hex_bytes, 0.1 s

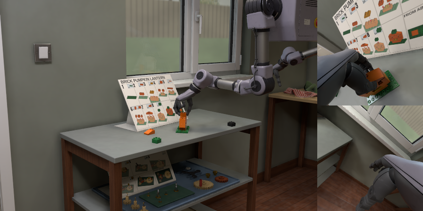R 734 279 2281, 0 100 0, -64 0 77, 96, tips 15 -12 123, 26 105 124, 5 106 125, -16 106 122, -40 102 103. L 134 387 1860, 0 100 1, 98 0 -20, 25, tips 14 -26 124, 22 -67 125, 5 -66 125, -12 -43 56, -28 -40 51. Base. Camera 477, 0 18 98, 100 0 0

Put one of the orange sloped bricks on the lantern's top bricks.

80080080080080080000080080080080080080080080080080080080080080080080080C819800800800E487FB7ED7FE8008198018008197FF800800800800800800800800800
